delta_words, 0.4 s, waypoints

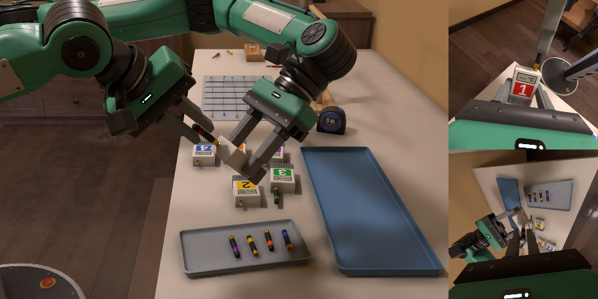R -35 271 584, 62 70 35, -74 67 -5, 16. L 25 329 603, -62 70 -34, -53 -6 84, 50. Camera 506, 0 46 89, 100 0 0

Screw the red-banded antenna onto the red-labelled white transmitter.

R right 0 tipnear 34 ccw 39 tipright 19 L right 0 close 9
